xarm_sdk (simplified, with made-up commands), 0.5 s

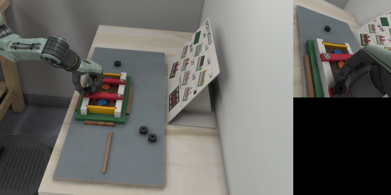R 504 -156 103, 0 0 -100, 71 70 0, 25, tips 20 32 149, 31 75 150, 8 75 150, -13 49 79. Base. Camera 681 -1147 892, 4 77 -64, 100 0 7
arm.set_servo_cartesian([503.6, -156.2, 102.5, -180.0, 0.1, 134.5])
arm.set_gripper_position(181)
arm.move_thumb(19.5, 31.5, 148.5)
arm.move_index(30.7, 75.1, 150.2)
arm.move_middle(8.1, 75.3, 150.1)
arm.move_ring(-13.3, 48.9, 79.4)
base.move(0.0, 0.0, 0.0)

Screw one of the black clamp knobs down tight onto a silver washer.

arm.set_servo_cartesian([502.4, -156.5, 102.0, -180.0, 0.1, 96.1])
arm.set_gripper_position(38)
arm.move_thumb(25.5, 70.5, 133.9)
arm.move_index(27.3, 54.2, 143.1)
arm.move_middle(7.5, 59.1, 142.4)
arm.move_ring(-13.3, 48.9, 72.5)
